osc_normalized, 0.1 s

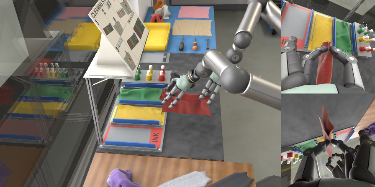R 526 -12 155, 50 31 -81, -16 95 27, 0, tips 0 -3 143, 23 85 142, 0 14 147, -23 88 141. L 698 26 173, 74 -5 -67, 17 -95 26, 1, tips 0 12 144, 23 -86 141, 0 -7 145, -23 -87 141. Base. Camera 357 1286 1097, 29 -76 -58, -95 -32 -7

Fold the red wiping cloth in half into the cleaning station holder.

[0.010, -0.001, -0.006, 0.000, 0.000, 0.000, 1.00, 0.000, 0.000, 0.000, 0.000, 0.000, 0.000, 0.000, 0.000, 0.000, 0.000, 0.000, 0.000, 0.010, -0.001, -0.008, 0.000, 0.000, 0.000, 1.00, 0.000, 0.000, 0.000, 0.000, 0.000, 0.000, 0.000, 0.000, 0.000, 0.000, 0.000, 0.000, 0.013, 0.004, 0.000]
